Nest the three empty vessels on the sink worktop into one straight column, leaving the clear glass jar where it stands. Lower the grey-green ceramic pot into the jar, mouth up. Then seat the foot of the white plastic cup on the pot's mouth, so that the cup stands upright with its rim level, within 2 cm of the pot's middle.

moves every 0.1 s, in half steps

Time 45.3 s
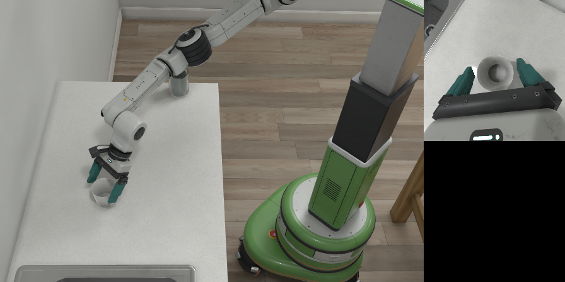C549 R423827479459582459429500571094e491756569

hold
hold
R500500500500500500473
hold
hold
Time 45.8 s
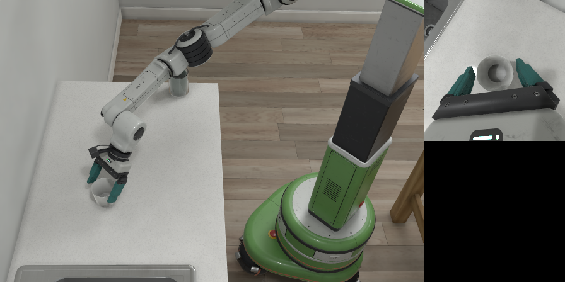C549 R423827479459582459429500571086e492756569

hold
hold
hold
R500496500
R500486500
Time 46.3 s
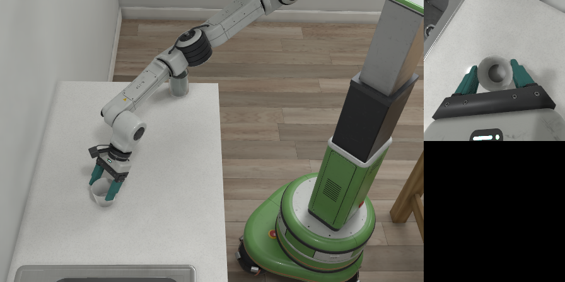C549 R423826479459582459429500571069e491756569

R500472500500500500497
R501452502
R504430505
R506412515
R512404527
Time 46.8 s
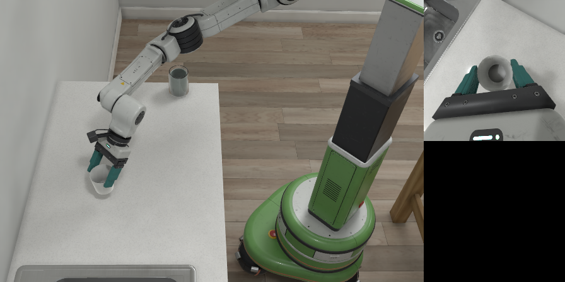C549 R424809481459582459429500571069e484750578

R520412548
R527426569
R534448586e466496604
R538466592e475502605
R542484597e484508606
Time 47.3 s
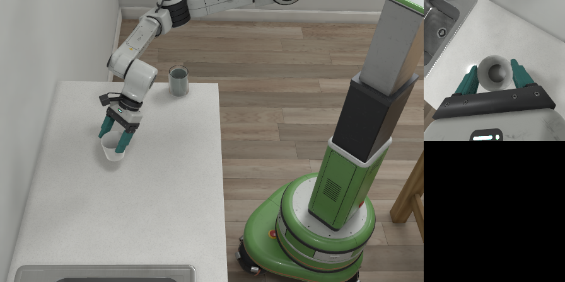C549 R432794502459581459429500571069e474746604

R541492600
R541500600
R541502600
R541502600
R541502600
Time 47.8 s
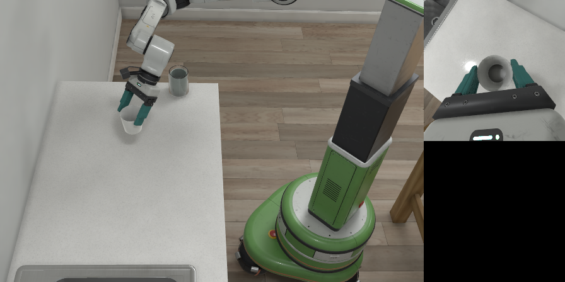C549 R442793527459581459429500571069e475749633

R543502599
R541502600
R541502600
R541500600502500499500
R541500600
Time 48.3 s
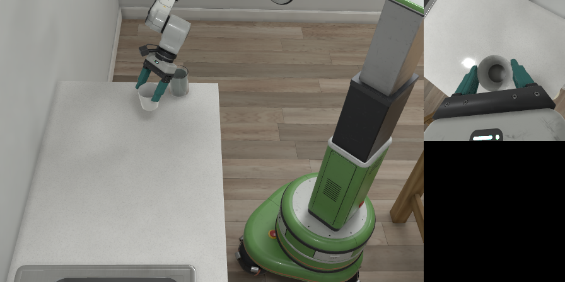C549 R455794556459582459429500571069e484751660

R541502600
R541502600
R541500600
R541500600
R541502600
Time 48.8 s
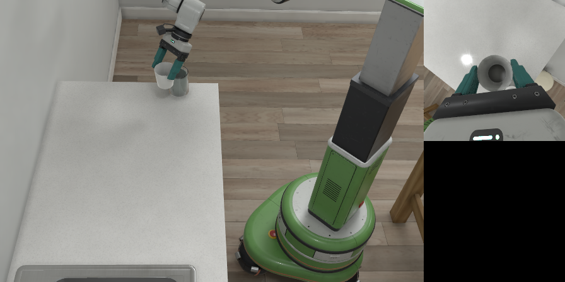C549 R465794581459582460429500571069e504751686

R540502598e603480584
R540504596
R536516585
R528528571
R516532543
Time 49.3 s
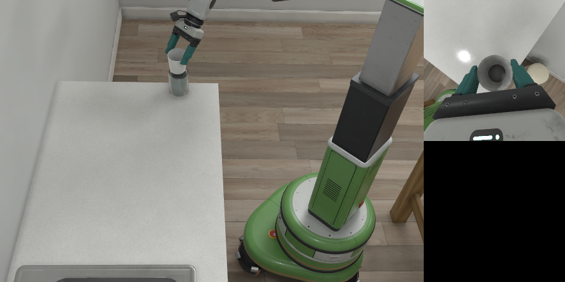C549 R475798605459582459429500571069e532748704

R507530519
R501520504
hold
hold
hold
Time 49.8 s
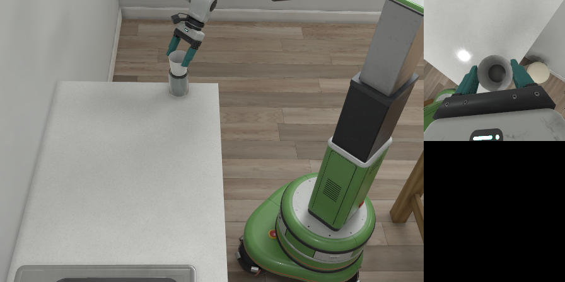C549 R476802607459582460429500571069e536750705

R500500500
R500504500
R499508498
R499510498
R500510500
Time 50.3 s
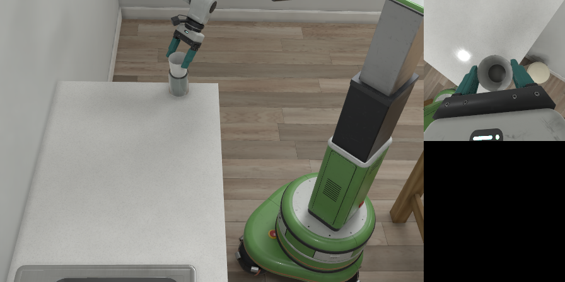C549 R475804607459582460429500571069e536751705

R500508500
R500508500
R500510500
R500510500
R500498500
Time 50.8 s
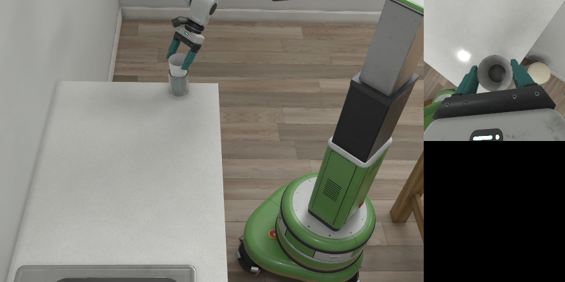C549 R475805607459582459429500571069e537752705

R500498500
hold
hold
hold
hold
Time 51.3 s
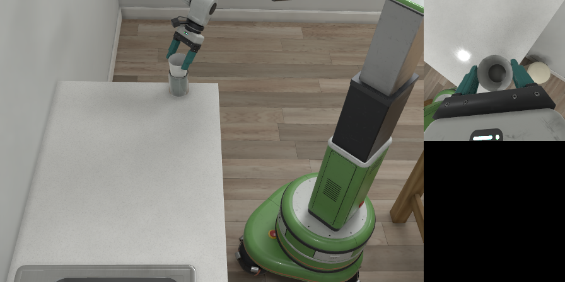C549 R475805607459582460429500571069e536752705

R500500500500500500521
hold
hold
hold
hold
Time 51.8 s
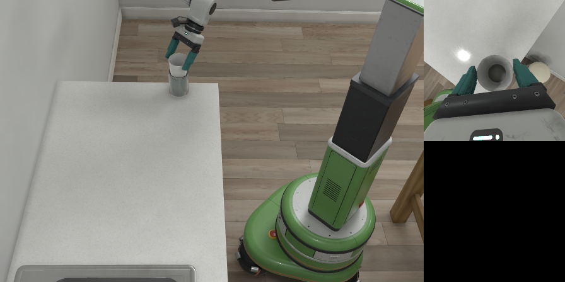C549 R475805607459582460429500571084e536752705

hold
hold
hold
R503496501
R507486506
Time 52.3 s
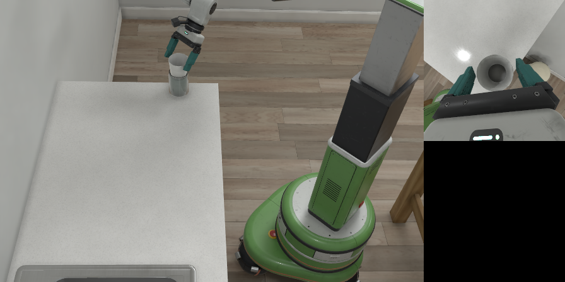C549 R476805608459582460429500571090e537752705

R513472512
R520454518
R527438526
R533426531
R533422533
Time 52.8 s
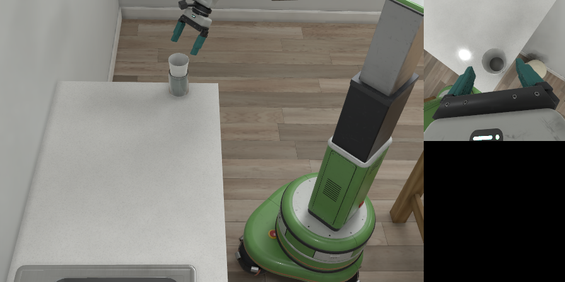C549 R482789614459582460429500571090e545741709

R530428529
R526440525
R520458518
R512474510
R504488505
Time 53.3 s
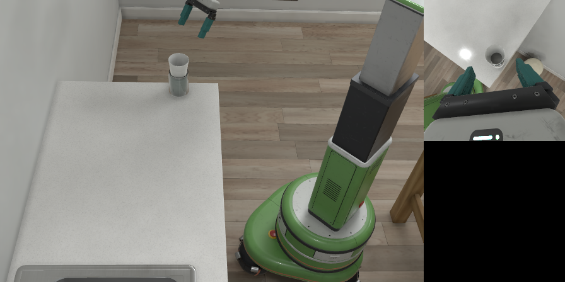C549 R488777619459582460429500571090e556730712

hold
hold
hold
hold
hold
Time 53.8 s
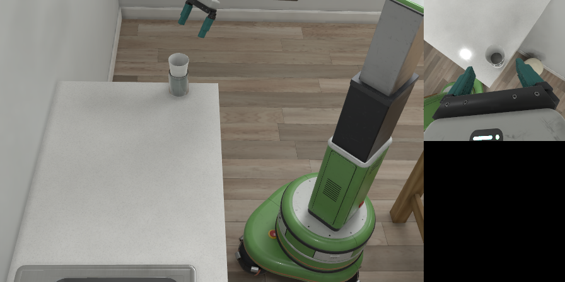C549 R488777619459582460429500571090e557730712

hold
hold
hold
hold
hold
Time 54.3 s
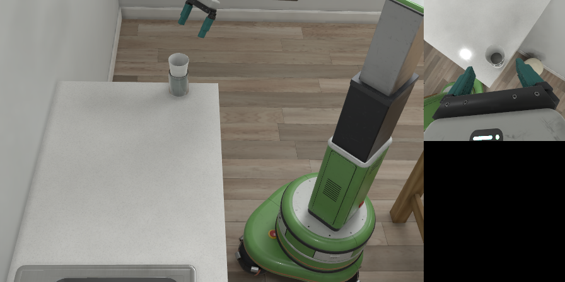C549 R488777619459582460429500571090e557730712

hold
hold
hold
hold
hold
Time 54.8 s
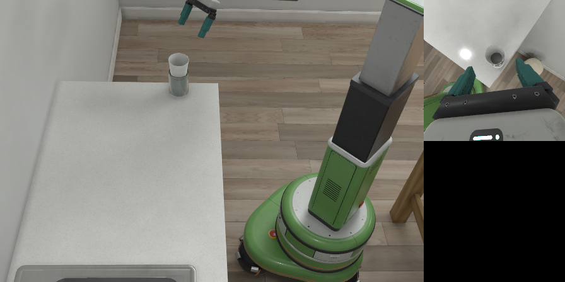C549 R488777619459582460429500571090e557730712

done
